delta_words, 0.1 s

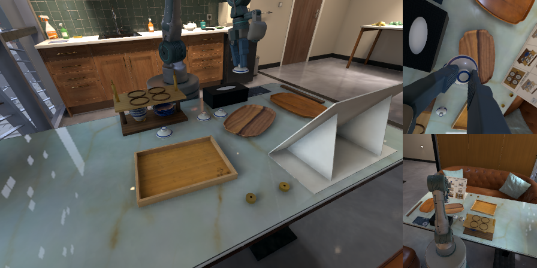R 174 209 838, 11 98 -17, 49 -21 -85, 24. Base. Camera 1187, -2 56 83, 100 3 0

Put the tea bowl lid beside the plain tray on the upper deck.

R left 61 near 18 tipleft 1 close 24 B500500500
